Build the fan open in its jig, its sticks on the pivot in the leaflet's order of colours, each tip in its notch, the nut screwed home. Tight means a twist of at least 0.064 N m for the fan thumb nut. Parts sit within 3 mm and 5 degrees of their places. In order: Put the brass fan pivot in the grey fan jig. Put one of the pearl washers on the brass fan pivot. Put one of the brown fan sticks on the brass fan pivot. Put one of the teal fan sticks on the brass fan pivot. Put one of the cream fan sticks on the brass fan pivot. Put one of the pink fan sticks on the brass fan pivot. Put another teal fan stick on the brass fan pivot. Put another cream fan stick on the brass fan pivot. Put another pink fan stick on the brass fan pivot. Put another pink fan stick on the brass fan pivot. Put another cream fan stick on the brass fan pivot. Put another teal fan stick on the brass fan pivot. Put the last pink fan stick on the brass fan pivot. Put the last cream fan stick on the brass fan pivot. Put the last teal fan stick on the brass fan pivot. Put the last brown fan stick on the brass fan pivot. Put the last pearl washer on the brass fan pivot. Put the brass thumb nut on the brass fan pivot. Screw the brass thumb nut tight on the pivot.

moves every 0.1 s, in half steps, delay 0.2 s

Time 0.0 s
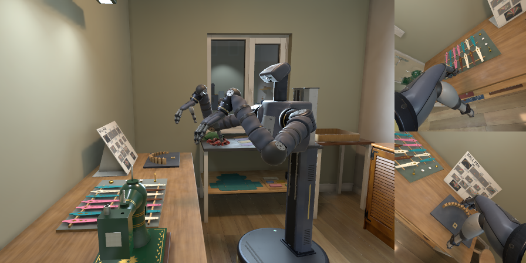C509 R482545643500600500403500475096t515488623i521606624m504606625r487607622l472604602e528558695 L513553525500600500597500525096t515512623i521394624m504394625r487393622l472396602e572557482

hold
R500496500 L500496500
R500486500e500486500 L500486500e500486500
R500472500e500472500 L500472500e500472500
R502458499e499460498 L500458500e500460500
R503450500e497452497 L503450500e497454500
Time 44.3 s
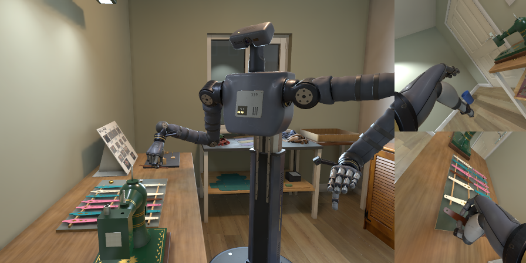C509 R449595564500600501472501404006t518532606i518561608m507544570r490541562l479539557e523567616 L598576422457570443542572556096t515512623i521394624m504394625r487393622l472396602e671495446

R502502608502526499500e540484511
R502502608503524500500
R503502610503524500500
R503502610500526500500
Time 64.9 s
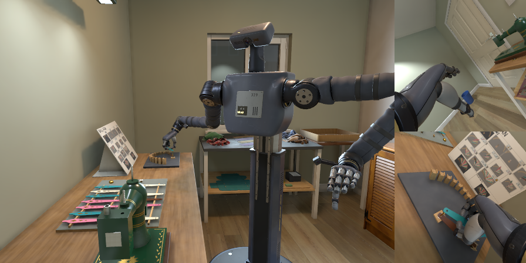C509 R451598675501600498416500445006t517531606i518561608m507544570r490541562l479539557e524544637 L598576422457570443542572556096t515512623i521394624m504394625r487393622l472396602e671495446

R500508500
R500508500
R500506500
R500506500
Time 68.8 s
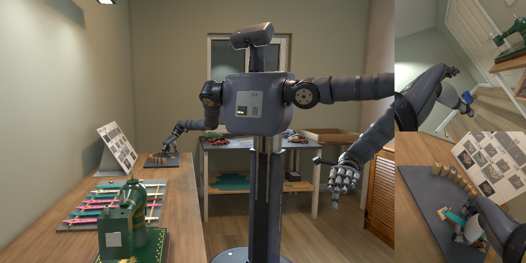C509 R451605675501600498416500445019t517522606i517569607m507544574r490540566l479539559e522546636 L598576422457570443542572556096t515512623i521394624m504394625r487393622l472396602e671495446

R496482405499480498500t500501500e530538470
R497494393499478498500e523546465
R497500390500476500500
R497502390500476500500
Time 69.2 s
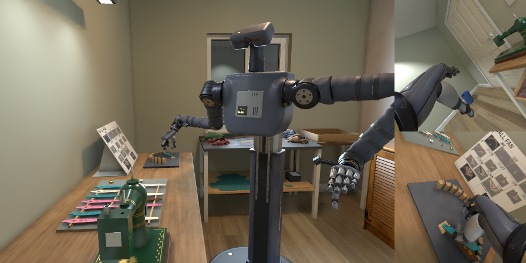C509 R451595663501600499422500438017t517524606i517569607m507544574r490540566l479539559e529548634 L599576422457570443542572556096t515512623i521394624m504394625r487393622l472396602e671495446

R495502389498476501500
R495502389497476500500
R497502390499476498500
R495502389500476500500
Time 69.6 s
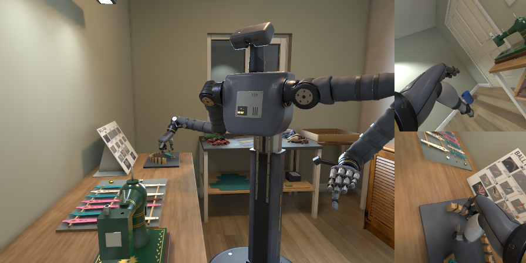C509 R450595639501600500434501425016t517525606i517569607m507544574r490540566l479539559e534555628 L599576422457570443542572556096t515512623i521394624m504394625r487393622l472396602e671495446

R497502390498476501500
R497500390498476501500e494508492
R497500390500476500500
R497500390500476500500
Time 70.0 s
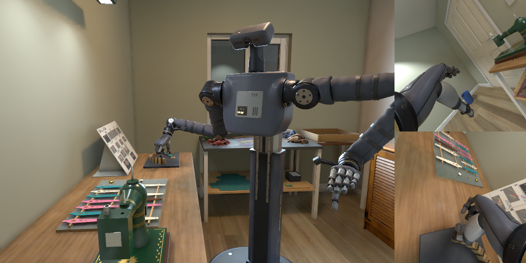C509 R449596615501600500449501414016t517525606i517569607m507544574r490540566l479539559e534559624 L598576422457570443542572556096t515512623i521394624m504394625r487393622l472396602e671495446

R497500390498476501500
R497500390498476501500
R497500390500476500500
R497500390500476500500
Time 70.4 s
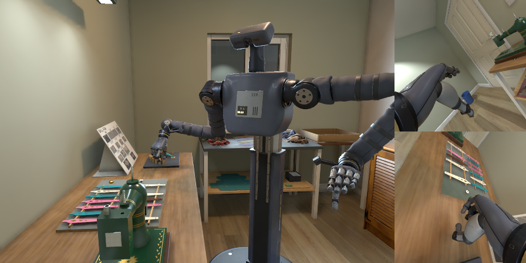C509 R449596591501600501465501406016t517525606i517569607m507544574r490540566l479539559e530561622 L598576422457570443542572556096t515512623i521394624m504394625r487393622l472396602e671495446

R497500390500476500500e444524477
R495500392500476500500
R497500390498476501500
R497500390498476501500
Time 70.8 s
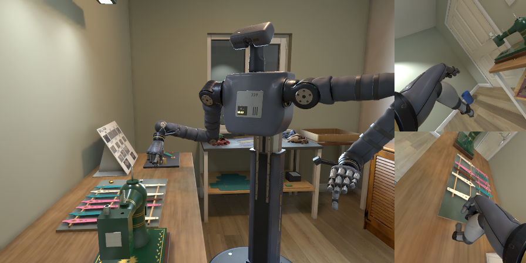C509 R448596570501600502480502402016t517525606i517569607m507544574r490540566l479539559e519565619 L598576422457570443542572556096t515512623i521394624m504394625r487393622l472396602e671495446

R497510403498480501500
R498526423499484498500
R500534450499490498500
R500532479498494501500
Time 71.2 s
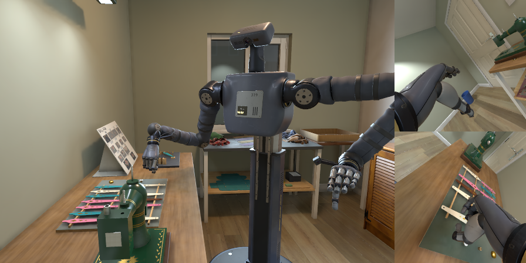C509 R447597544500600502500502400016t517525606i517569607m507544574r490540566l479539559e505569612 L598576422457570443542572556096t515512623i521394624m504394625r487393622l472396602e671495446

R499522496498498501500e511508491
R500510500
hold
hold
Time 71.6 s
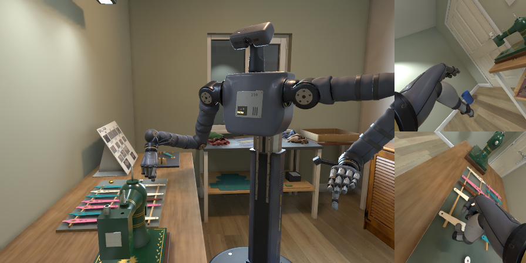C509 R447603537500600502505502400016t517525606i517569607m507544574r490540566l479539559e502571608 L598576422457570443542572556096t515512623i521394624m504394625r487393622l472396602e671495446

hold
R501506502
R501516502
R501526502
R500528500
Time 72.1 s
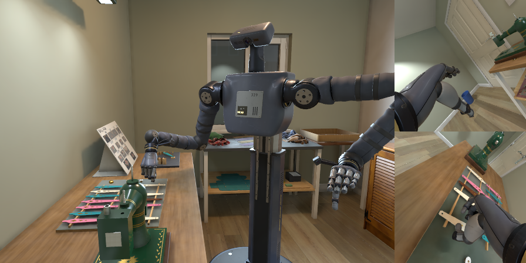C509 R447604537500600501505501400016t517525606i517569607m507544574r490540566l479539559e503572607 L598576422457570443542572556096t515512623i521394624m504394625r487393622l472396602e671495446

R500526500
R500520500
hold
R501502502
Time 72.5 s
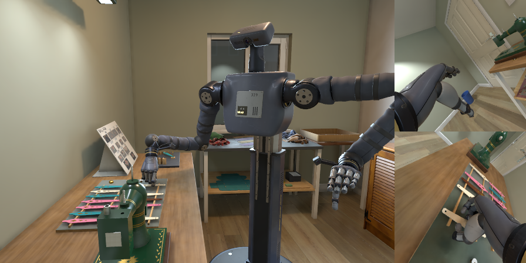C509 R447610537500600502505502400016t517525606i517569607m507544574r490540566l479539559e505572607 L598576422457570443542572556096t515512623i521394624m504394625r487393622l472396602e671495446

hold
R500500500
Rt500504500i500496500
Ri500495500
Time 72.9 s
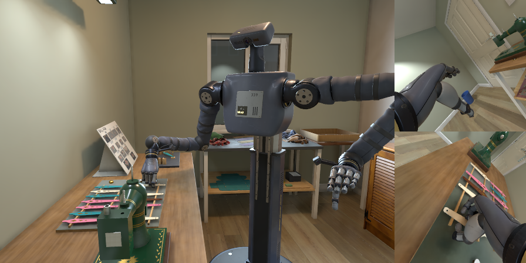C509 R447611537500600501505501400016t517525606i517569607m507544574r490540566l479539559e505572607 L598576422457570443542572556096t515512623i521394624m504394625r487393622l472396602e671495446

Rt500504500
Ri500495500
Rt500502500i500495500
Rt500502500
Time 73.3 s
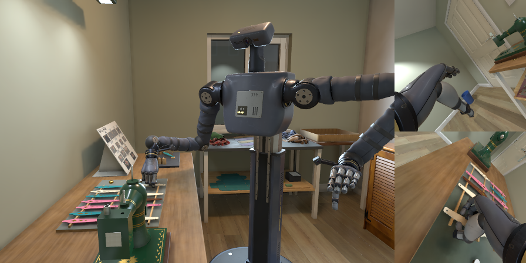C509 R447611537500600501505501400010t517529606i518565607m507544574r490540566l479539559e505572607 L598576422457570443542572556096t515512623i521394624m504394625r487393622l472396602e671495446

Rt500503500i500495500
Rt500500499i500499499r500500499
Rm500500498r500501498l500500499
Rm500500497l500500498
R500498500t500502500i500498500r500501498l500500498
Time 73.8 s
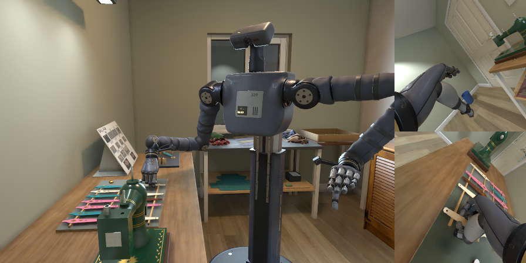C509 R447611537500600501505501400006t517530607i518560608m507544574r490540566l479539559e505572607 L599576422457570443542572556096t515512623i521394624m504394625r487393622l472396602e671495446

R500490500r500500498
R500476500
R500454503m500500499l500500499
R501438510500502500500
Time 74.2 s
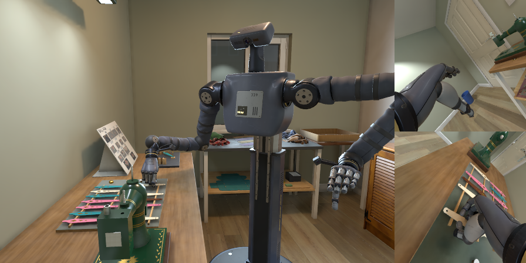C509 R447610537500600501505501400006t517531606i518561608m507544571r490541563l479539557e505572607 L598576422457570443542572556096t515512623i521394624m504394625r487393622l472396602e671495446

R501440538500508500500e505488522
R501452570500512500500e529486531
R502474592500516500500
R502492602500518500500
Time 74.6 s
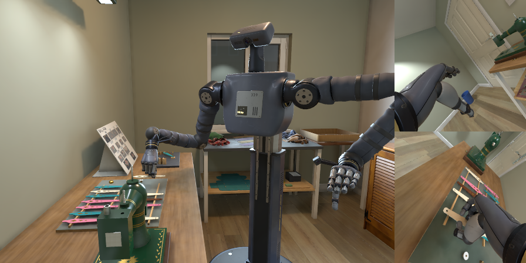C509 R447599541500600501503501400006t517531607i518561608m507544570r490540563l478539557e504570610 L598576422457570443542572556096t515512623i521394624m504394625r487393622l472396602e671495446

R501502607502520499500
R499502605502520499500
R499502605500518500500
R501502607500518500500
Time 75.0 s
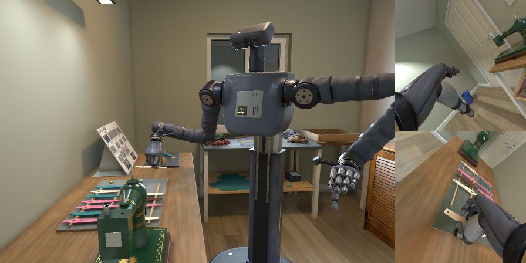C509 R448595562500600501489501401005t517531607i518560608m507544570r490540563l478539556e516566618 L599576422457570443542572556096t515512623i521394624m504394625r487393622l472396602e671495446

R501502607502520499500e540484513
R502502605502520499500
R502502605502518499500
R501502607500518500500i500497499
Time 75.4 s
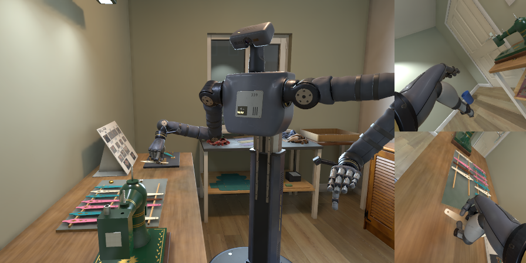C509 R448595585500600501475501403006t517531607i518560608m507544570r490540563l478539556e526561623 L599576422457570443542572556096t515512623i521394624m504394625r487393622l472396602e671495446

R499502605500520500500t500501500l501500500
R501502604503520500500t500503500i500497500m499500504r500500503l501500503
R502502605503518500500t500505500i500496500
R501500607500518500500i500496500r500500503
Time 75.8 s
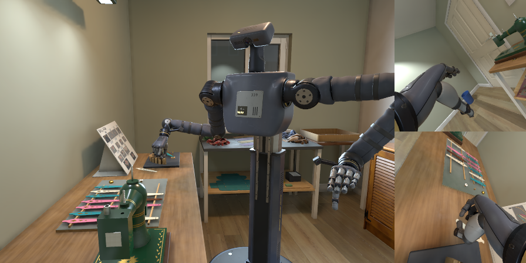C509 R448596608501600500461501408003t517532606i518558607m507544570r490540563l478540556e531557626 L598576422457570443542572556096t515512623i521394624m504394625r487393622l472396602e671495446

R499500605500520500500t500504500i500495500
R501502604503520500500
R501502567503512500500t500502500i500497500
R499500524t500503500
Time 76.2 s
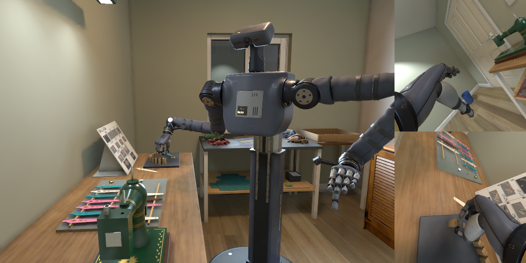C509 R448596632501600500448501414000t517537606i519554608m506543574r490540566l479539559e531553629 L598576422457570443542572556096t515512623i521394624m504394625r487393622l472396602e671495446

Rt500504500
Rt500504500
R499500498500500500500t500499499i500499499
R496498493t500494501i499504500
